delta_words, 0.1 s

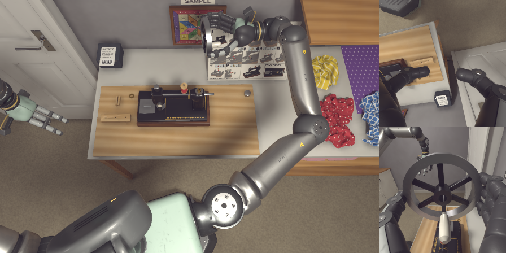R 55 674 553, -99 0 -14, -14 0 99, 114, tips 0 -67 145, 23 59 147, 0 65 147, -23 59 147. L -542 832 326, 0 100 -1, -96 0 28, 38, tips 0 29 129, 23 -102 129, 0 -27 131, -23 -102 129. Base. Camera 1199, -1 94 34, 100 1 0

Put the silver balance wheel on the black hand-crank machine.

R up 1 close 15t500530503i500485501m500484502r500485502 L right 0t500500500i500500500m500500500r500500500 B498496451
